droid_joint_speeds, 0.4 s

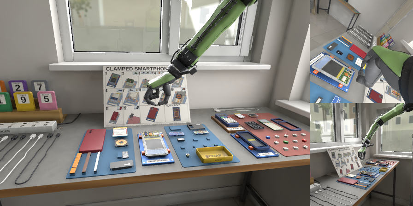R joints -48 68 75 16 67, 264 -562 138, 9 0 -100, 100 2 9, 5, tips 18 32 107, 18 60 108, 6 44 63, -10 42 56. Torso joints 875. Base. Camera 383 94 375, -16 -93 -32, -99 17 2

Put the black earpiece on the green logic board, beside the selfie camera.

[-0.01, 0.00, 0.00, 0.00, 0.00, 1.00, 0.000, 0.000, 0.000, 0.000, 0.000, 0.000, 0.000, 0.000, 0.000, 0.000, 0.000, 0.000, -0.038, 0.000, 0.000, 0.000]
